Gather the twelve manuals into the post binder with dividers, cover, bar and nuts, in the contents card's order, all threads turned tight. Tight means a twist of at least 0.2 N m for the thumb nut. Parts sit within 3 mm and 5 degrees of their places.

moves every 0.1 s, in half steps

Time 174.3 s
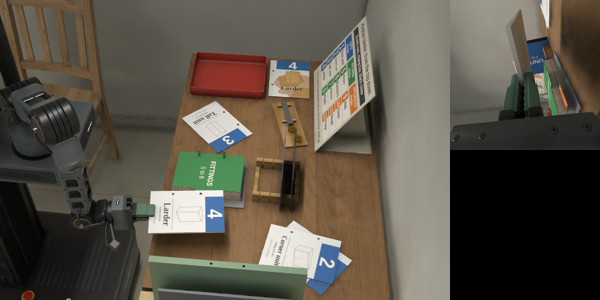C546 R450835518600500503500600500004e395751519

R534500603501508498500
R532498602500508500500
R531498603498506499500
R532498602499506497500
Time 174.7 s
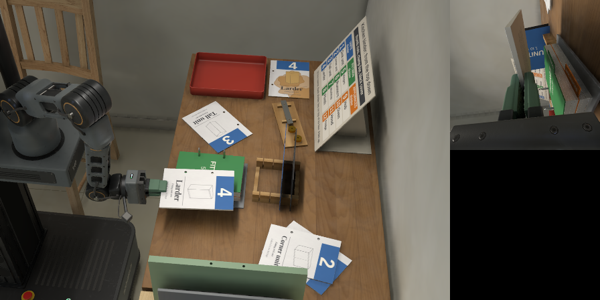C546 R457835540600500497500600500004e411750535

R533498600501508498500
R531498596500508500500
R528500589498506499500
R519508574
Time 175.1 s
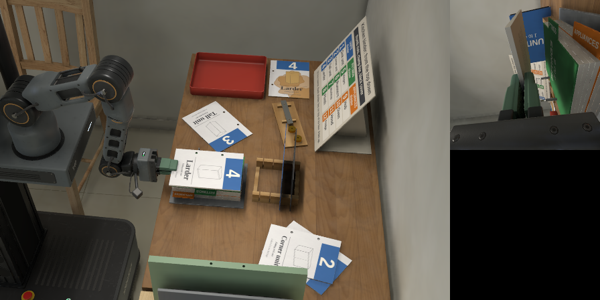C546 R463835560600500491500600500004e423751560

R510512559501502498500
R506510539
R504508527
R501506513
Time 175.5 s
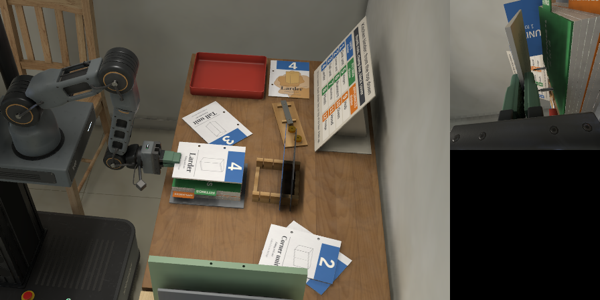C546 R464838568600500490500600500004e427754572

hold
hold
hold
R500506500498500499500
R499512502
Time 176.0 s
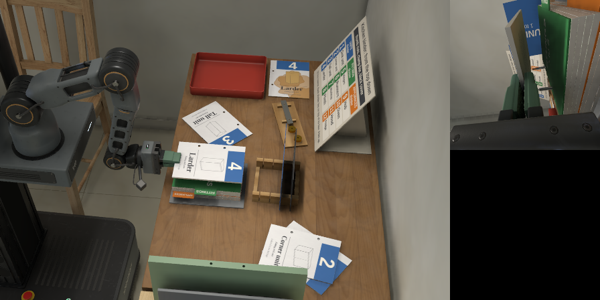C546 R464838568600500490500600500004e427755572

R499518502499500497500
R500520500499500497500
R500520500
R500516500
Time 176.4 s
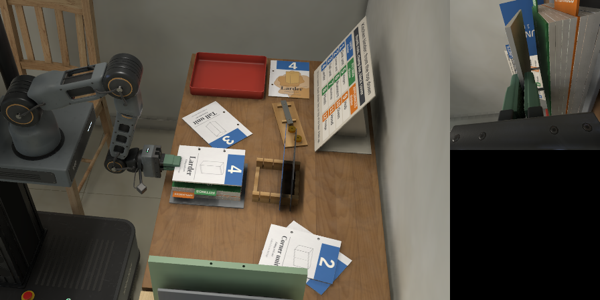C546 R464842568600499490501600499004e429760572

R500510500
hold
hold
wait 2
R500500500501500503500
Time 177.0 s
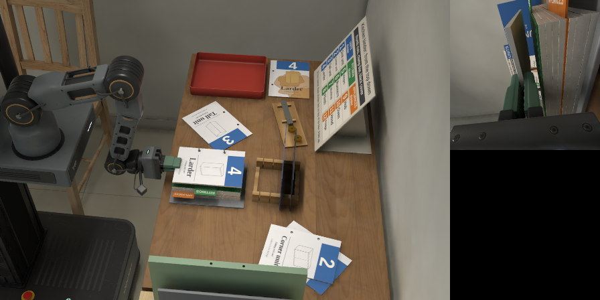C546 R464844568600499490501600499004e429761572

R500502500501500506500
R500504500500500507500
R500504500500500507512
R500498500
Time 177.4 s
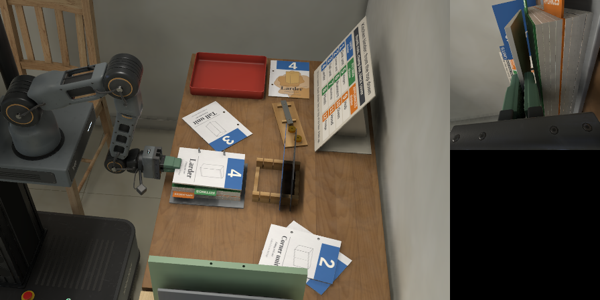C546 R464845568599504490496600500004e429759572

R500494500
R500494500
hold
R494498501
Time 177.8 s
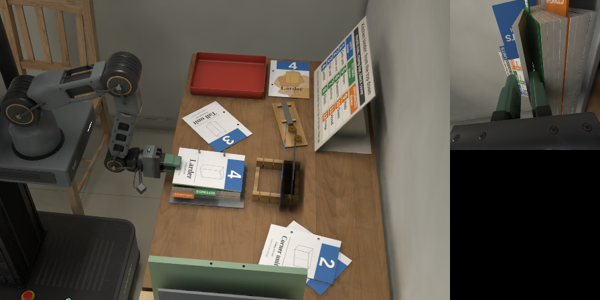C546 R464844568599505490495600500016e428758572

R486500500
R475500503
R467500503
R473500502
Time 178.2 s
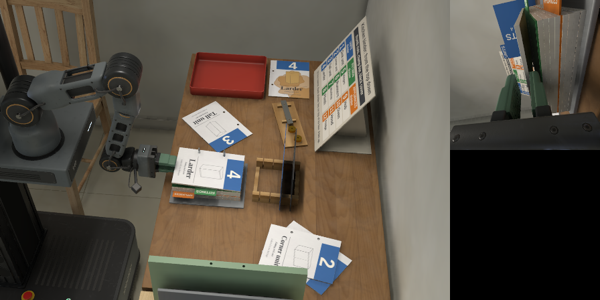C546 R459844569599505490495600500016e429759573

R484498502500500500504
R495490508
R499482516502498501513
R506470528511494502500
